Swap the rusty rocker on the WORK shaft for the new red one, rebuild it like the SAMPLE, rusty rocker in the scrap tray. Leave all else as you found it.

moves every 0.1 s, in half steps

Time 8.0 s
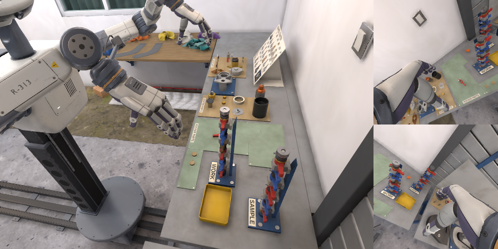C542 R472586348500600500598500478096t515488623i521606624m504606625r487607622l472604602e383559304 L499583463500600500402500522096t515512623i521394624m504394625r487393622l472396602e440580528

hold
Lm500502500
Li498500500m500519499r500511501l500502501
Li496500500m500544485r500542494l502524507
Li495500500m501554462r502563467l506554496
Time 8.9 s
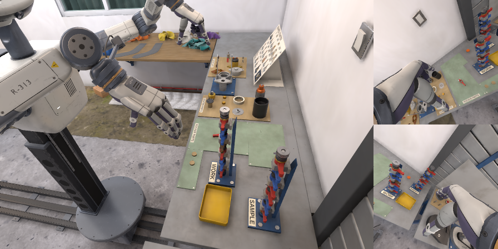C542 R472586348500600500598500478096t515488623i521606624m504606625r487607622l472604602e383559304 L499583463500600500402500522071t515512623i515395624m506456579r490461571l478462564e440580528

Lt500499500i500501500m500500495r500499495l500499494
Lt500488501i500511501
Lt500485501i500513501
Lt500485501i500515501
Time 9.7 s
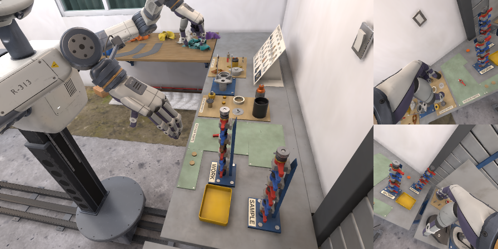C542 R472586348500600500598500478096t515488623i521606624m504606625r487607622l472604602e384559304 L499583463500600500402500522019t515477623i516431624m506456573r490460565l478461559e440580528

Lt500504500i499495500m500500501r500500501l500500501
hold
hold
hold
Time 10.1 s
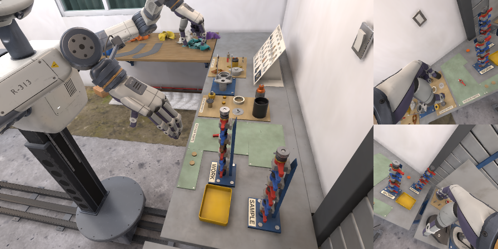C542 R472586348500600500598500478096t515488623i521606624m504606625r487607622l472604602e384559304 L499583463500600500402500522035t515488624i515419625m506456574r490460566l478461560e440580528

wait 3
B500500498
B500500489
B500500472
B500500454
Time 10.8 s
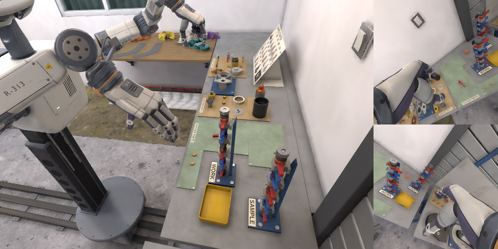C542 R469586344500600500597500475096t515488623i521606624m504606625r487607622l472604602e379559303 L500583458500600500403500525035t515488624i515419625m506456574r490460566l478461560e443580525

B500500441
B500500436
B500500438
B500500447
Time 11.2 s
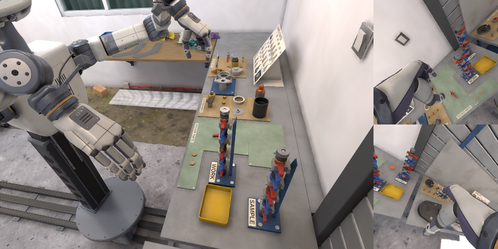C542 R451587322500600500591500458096t515488623i521606624m504606625r487607622l472604602e356559298 L502583428500600500409500542035t515488624i515419625m506456574r490460566l478461560e458580505

B500500463
B500500482
hold
hold
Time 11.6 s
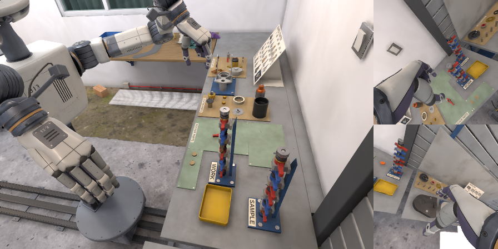C542 R443586314500600500588500452096t515488623i521606624m504606625r487607622l472604602e346559297 L501583417500600500412500548035t515488624i515419625m506456574r490460566l478461560e463580496

hold
hold
hold
hold
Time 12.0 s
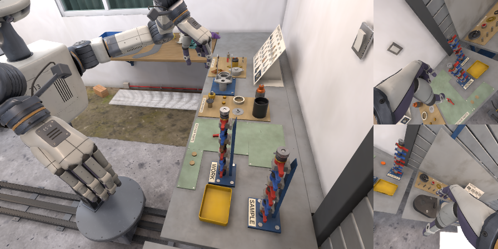C542 R444586315500600500588500452096t515488623i521606624m504606625r487607622l472604602e347559297 L501583418500600500412500548035t515488624i515419625m506456574r490460566l478461560e463580497

hold
hold
R500502500 L500502500
R500514500e500514500 L500512500e500514500
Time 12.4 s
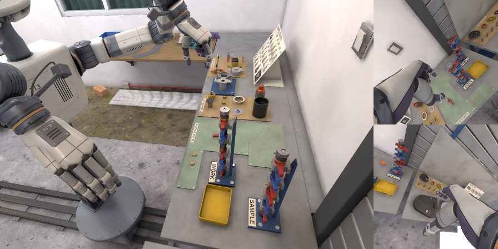C542 R444586315500600500588500452096t515488623i521606624m504606625r487607622l472604602e346559297 L501583418500600500412500548035t515488624i515419625m506456574r490460566l478461560e463580497

R500530500e500530500 L500530500e500530500
R500546500e500544500 L500546500e499544502
R502554501e499550498 L502556501e499550502
R501556498e499550498 L502554501e499550502
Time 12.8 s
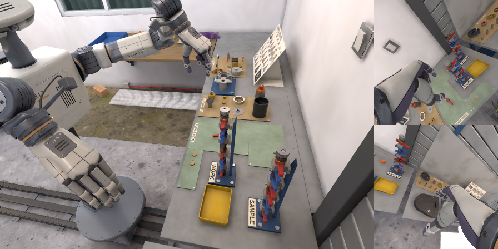C542 R444595315500600500588500452096t515488623i521606624m504606625r487607622l472604602e346567297 L501591418500600500412500548035t515488624i515419625m506456574r490460566l478461560e463588497

R500548500e500546500 L500546500e500546500
R498544499e500544500 L498544499e500544500
R500540500e500542500 L498540499e501542498
R500530500e501538502 L500530500e501536496
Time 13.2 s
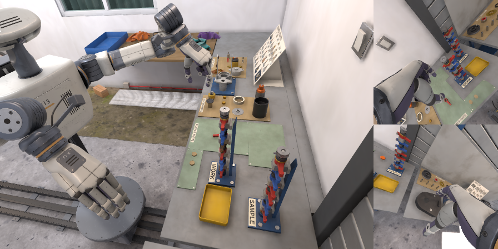C542 R443605315500600500588500452096t515488623i521606624m504606625r487607622l472604602e346576296 L501601418500600500412500548035t515488624i515419625m506456574r490460566l478461560e463598497

hold
L500502500
hold
hold
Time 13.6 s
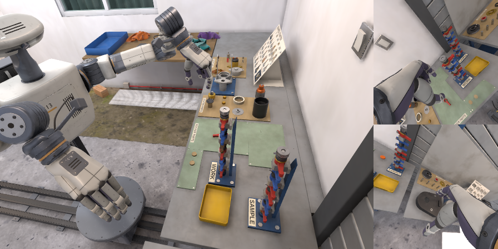C542 R444606315500600500588500452096t515488623i521606624m504606625r487607622l472604602e347579297 L501602418500600500412500548035t515488624i515419625m506456574r490460566l478461560e463600497

hold
L509504498495500503500
L515504498488502507500
L524504496480504513500
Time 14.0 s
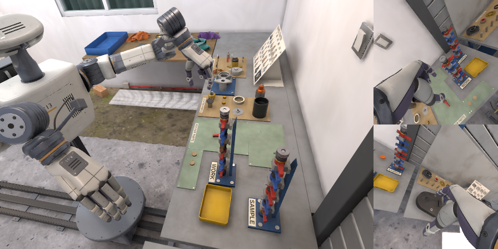C542 R444606315500600500588500452096t515488623i521606624m504606625r487607622l472604602e346579297 L503603417498600496412500548035t515488624i515419625m506456574r490460566l478461560e463601497

L530504496474504518500
L533506493472504519500
L536506491470504519500
L536506491470504519500
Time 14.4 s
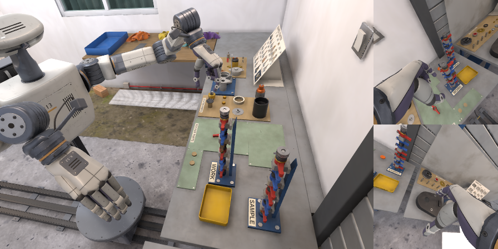C542 R444606315500600500588500452096t515488623i521606624m504606625r487607622l472604602e346579297 L509604415484596477414498551035t515488624i515419625m506456574r490460566l478461560e463606498

L538508492469504521500
L536508491469506521500
L536508491469506521500
L536508491469504521500
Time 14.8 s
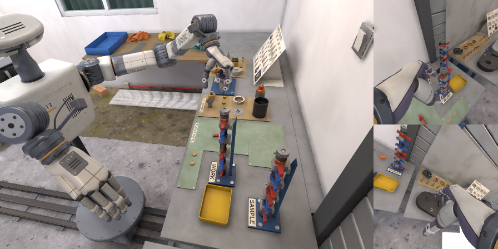C542 R444606315500600500588500452096t515488623i521606624m504606625r487607622l472604602e346579297 L516605413469586458417497555035t515488624i515419625m506456574r490460566l478461560e464611496

L536508491469504521500
L536508491470504519500
L536510491470504519500
L536510491469504521500
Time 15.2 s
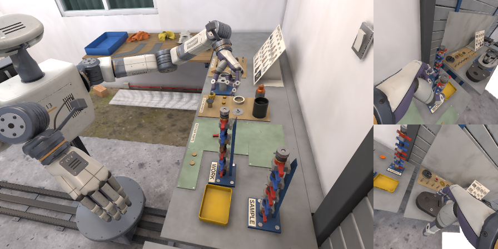C542 R444606315500600500588500452096t515488623i521606624m504606625r487607622l472604602e346579297 L522606410457570443419498558035t515488624i515419625m506456574r490460566l478461560e465615492

L536510491469504521500
L534510489470504519500
L531512486472504519500
L516522473474504518500
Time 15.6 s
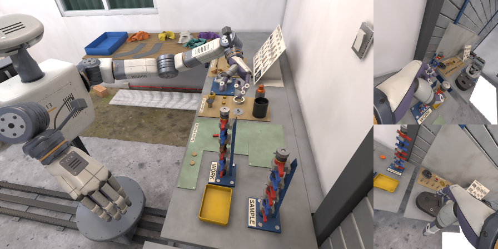C542 R444606315500600500588500452096t515488623i521606624m504606625r487607622l472604602e346579297 L529607408446549431421499561035t515488624i515419625m506456574r490460566l478461560e466617483

L498534462480504513500
L486536461488502507500
L481526470e496530507
R500500500 L486514484e497516512
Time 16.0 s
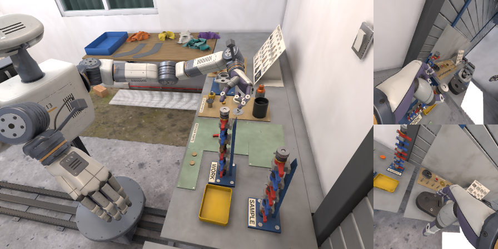C542 R444606315500600500588500452096t515488623i521606624m504606625r487607622l472604602e346579297 L527613400442538428422500563035t515488624i515419625m506456574r490460566l478461560e466624481

hold
hold
hold
L491506487t500494500i500505500
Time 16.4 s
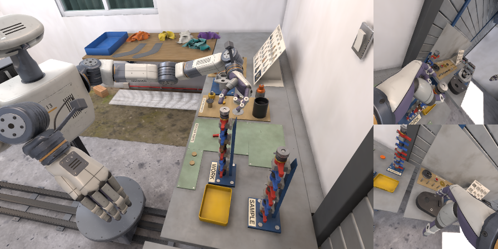C542 R444606315500600500588500452096t515488623i521606624m504606625r487607622l472604602e347579297 L527614400442538428422500563035t515488624i515419625m506456574r490460566l478461560e466625482

L480512476
L471518469499500502500i500505500
L473516470t500496500i500504500
L480512476i500504500
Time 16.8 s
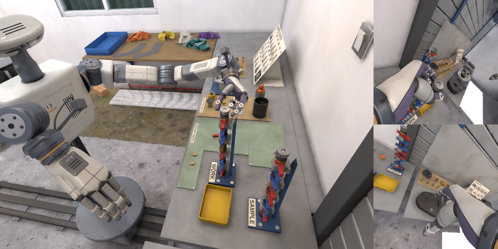C542 R444606315500600500588500452096t515488623i521606624m504606625r487607622l472604602e347579297 L522617394442537428422500563026t515482624i515425625m506456574r490460566l478461560e465630482

L485508481t500497500i500504500
Lt500497500i500504500
Lt500497500
Lt500497500i500504500
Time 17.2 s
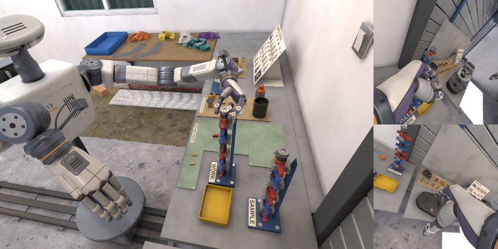C542 R444606315500600500588500452096t515488623i521606624m504606625r487607622l472604602e347579297 L520617392442537428422500562020t516478624i515429625m506456573r490460566l478461560e464631483

Lt500496500
Li500504500
Lt500496500i500504500
Lt500501500
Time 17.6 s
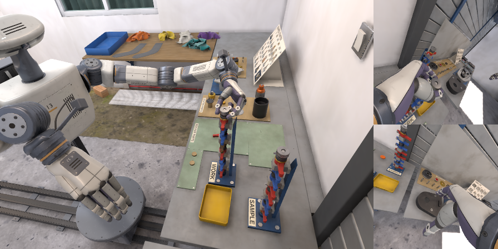C542 R444606315500600500588500452096t515488623i521606624m504606625r487607622l472604602e347579297 L520618392442537428422500562015t516475624i515433625m506456573r490460566l478461560e464631483

Lt499501500i500504500
Li500504500
Li500504500
Li500504500
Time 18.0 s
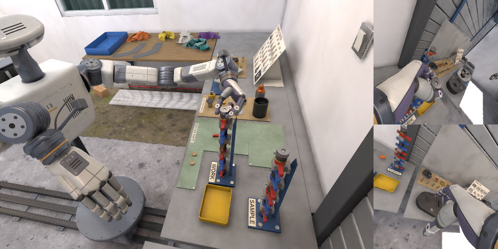C542 R444606315500600500588500452096t515488623i521606624m504606625r487607622l472604602e347579297 L520618392442537428422500562014t515476624i516438625m506456573r490460566l478461560e464631483

Li500504500
Li500504500
L495502495500498500500t500499500i500501500
L495502495500484500500t502483496i503515494m500501500r500500498l501500498
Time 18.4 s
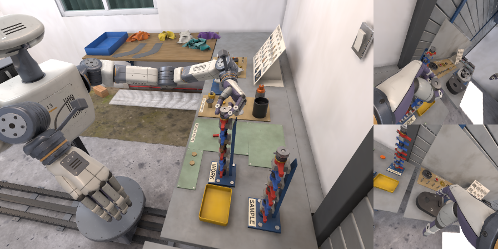C542 R444606315500600500588500452096t515488623i521606624m504606625r487607622l472604602e347579297 L521618392442537427422500562012t515476624i516441626m506456573r490460566l478461560e464631483

L495502496500470500500t503467488i506529485m500500498r500500497l501500497
L495502496500462500500t505457480i508536477m500500497r500500497
L496502499500458500500i507533479m500500497r500500497l501500497
L495500503500458500500t504459480i506529481m500500498r500500497e485494560
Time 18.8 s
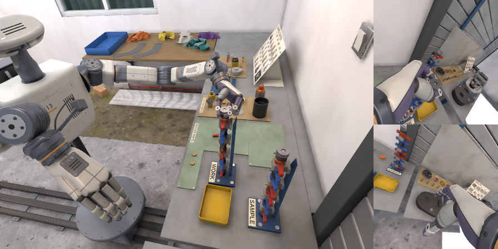C542 R444607314500600500588500452096t515488623i521606624m504606625r487607622l472604602e346579297 L521618391461538416409500542005t517472623i517450622m506452568r490460563l479461557e461634493

L497500503500458500500t504460481i506527483m500501499r500500497l500500498
L497500503500458500500m500501500r500500497l500500498
L497500503500456500500
L498500501500456500500i506528482r500499497l500499498
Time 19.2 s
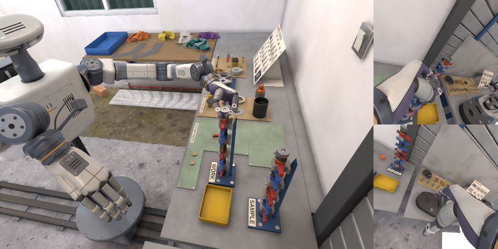C542 R444606315500600500588500452096t515488623i521606624m504606625r487607622l472604602e347579297 L522618391487538409401500514006t517471623i517449622m506449567r491460560l479461554e459632501

L498500501500458500500
L498500499500458500500
L498500499500458500500m500502500r499499499l500499498
L498500499498458501500
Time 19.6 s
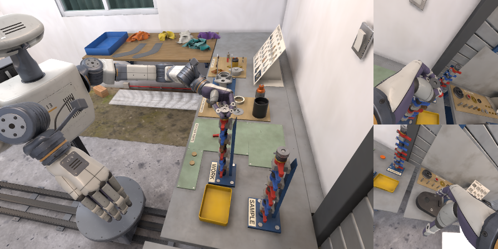C542 R444606315500600500588500452096t515488623i521606624m504606625r487607622l472604602e347579297 L523618391514538409401500485006t517471623i517449622m506449567r490459557l479459552e459635500

L499498498498460501500
L499498498498474499500t503461481r500499499l500499499
L499498498500488500500
hold
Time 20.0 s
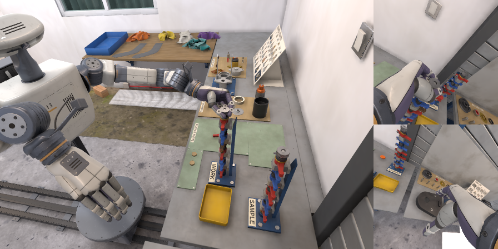C542 R444606315500600500588500452096t515488623i521606624m504606625r487607622l472604602e347579297 L524618392530538412406500467006t517471623i517450622m506449567r490458556l478458551e459638495

hold
L497496497513502504500t502469488i504522488r500499500
L497494495527504508500t500489497i501508497m500501500
L495490496535506508500t500501500i500499500m500500501r500501500
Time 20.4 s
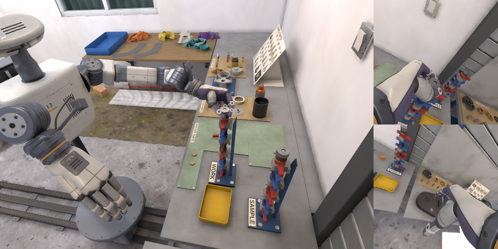C542 R444606315500600500588500452096t515488623i521606624m504606625r487607622l472604602e347579297 L524618392529546416405501468007t518471623i517449623m506449567r490457556l478458551e461635494

L493488496537506508500t499503500i499497500r500501500
L493488496537506508500t500504500i500497500
L491486495537506508500t499516500i499478501m500503502r500501504l500502504
L490486493539506509500t498527500i499462500m500507505l500501503
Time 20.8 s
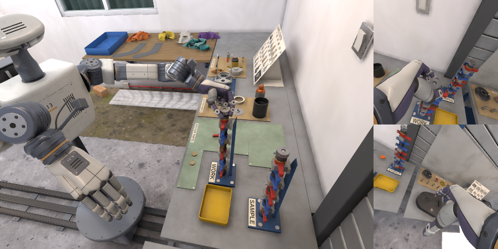C542 R444606315500600500588500452096t515488623i521606624m504606625r487607622l472604602e347579297 L523618392522567429404503473019t517478623i517439624m506449568r490459557l478459551e464626489

L490490493539506509500t498518501i499465500m501506504r500501507l501502505e514450464
L493496496539506511500i499485500m501507505
L496496499537506510500i500500501m500503503r500500504l500500502
L496494501537506508500t500499500i500504501m500501501l500500502
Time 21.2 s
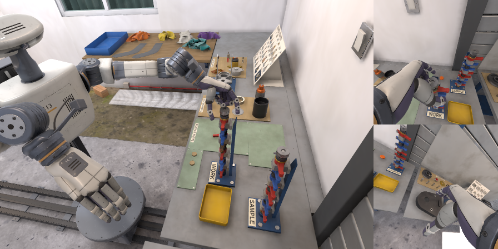C542 R444606315500600500588500452096t515488623i521606624m504606625r487607622l472604602e346579297 L520617392514585449403502478048t515497624i515409625m506458575r490460564l479460556e467617481

L494494500537504508500r500500502
L492494498537504508500l500500502
L494496498535506508500l500500502
L494496498535506508500
